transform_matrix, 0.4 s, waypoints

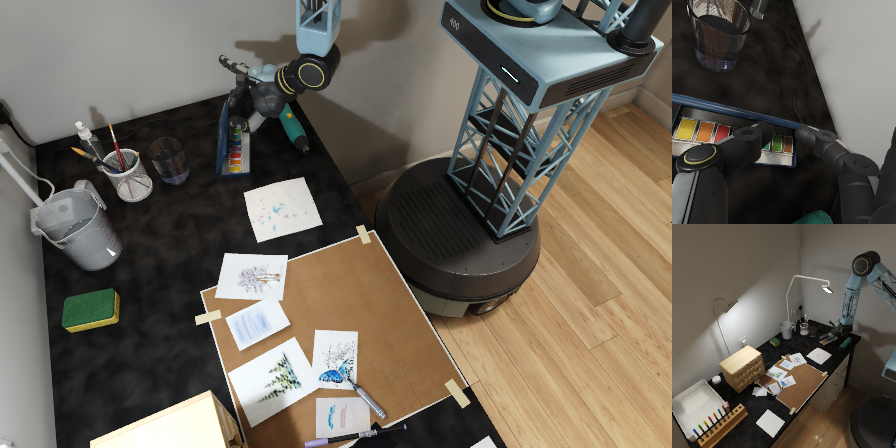R 685 -180 109, 60 -50 -62, -26 -86 44, 23, tips 0 -24 176, 30 122 159, 0 23 178, -30 122 159. Camera 809 708 835, -24 -53 -81, -91 41 0
matrix: 0.753 -0.260 0.605 0.685 0.103 -0.861 -0.499 -0.180 0.650 0.438 -0.621 0.109; gripper: 0.023; thumb: 0.000 -0.024 0.176; index: 0.030 0.122 0.159; middle: 0.000 0.023 0.178; ring: -0.030 0.122 0.159

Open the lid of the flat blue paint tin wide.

matrix: 0.752 -0.260 0.606 0.738 0.103 -0.861 -0.498 -0.196 0.651 0.437 -0.620 0.113; gripper: 0.024; thumb: 0.000 -0.025 0.176; index: 0.030 0.125 0.156; ring: -0.030 0.126 0.156
